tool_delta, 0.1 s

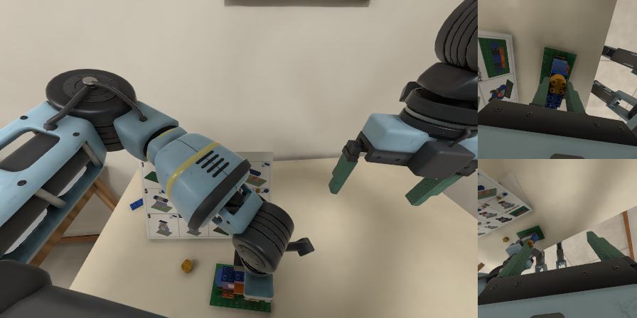R 223 209 164, 0 100 0, 98 0 -19, 110. L 37 442 105, 1 100 0, -9 0 -100, 30. Base. Camera 568, 0 65 76, 100 0 0

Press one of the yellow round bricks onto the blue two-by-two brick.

R501500500 L500500501500500500491 B500500500
